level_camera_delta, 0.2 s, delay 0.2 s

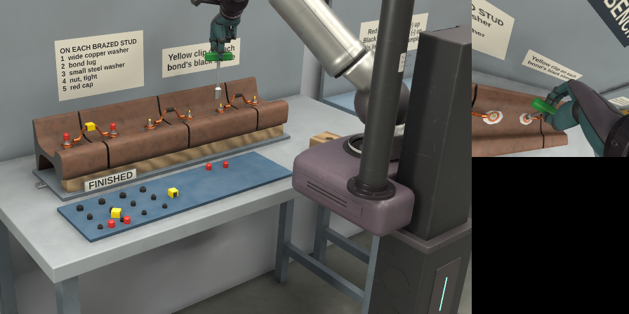R -28 469 1740, 1 100 0, -26 0 96, 14, tips 15 33 124, 23 62 125, 6 62 125, -10 43 56, -22 42 51. Base. Camera 1539, 2 41 91, 100 -4 0

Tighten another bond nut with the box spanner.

R481493485500462501486t503528488i498485494m499486494r500500500l500500500 B500500500
